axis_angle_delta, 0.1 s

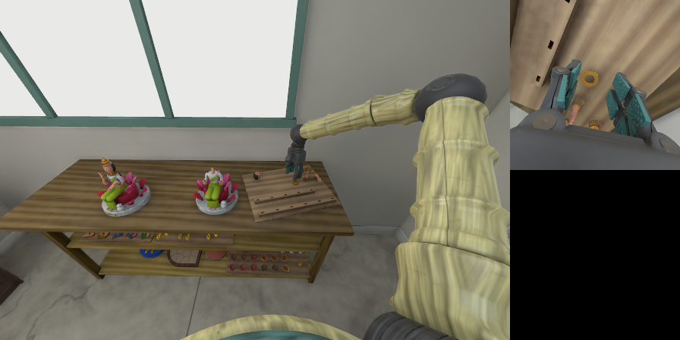R 791 -471 85, -1 0 -100, 98 18 -1, 51. Base. Head -19 38. Camera 132 -30 703, 75 -25 -61, -32 -95 0

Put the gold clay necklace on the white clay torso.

position: -0.1 -1.5 -1.1; rotation: 0.32 0.18 -0.93 0.4
base: 0.0 0.0 0.0
